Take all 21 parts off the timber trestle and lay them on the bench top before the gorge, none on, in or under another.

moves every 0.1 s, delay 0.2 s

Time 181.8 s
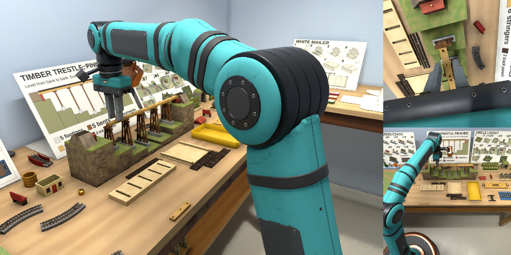C522 R442575452500600500415500553023

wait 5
R502498499
hold
hold
R501498499
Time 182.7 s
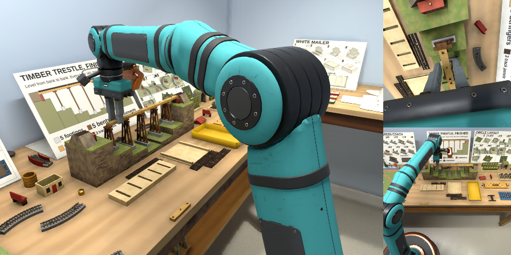C522 R443576452500600500415500553023

hold
R501498499500500500486
hold
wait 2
R501498499
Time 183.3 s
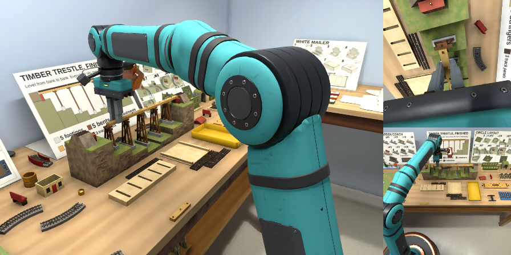C522 R443576452500600500415500553013

R501494499
R501490499
R501488499
R501489499
R501492499
hold
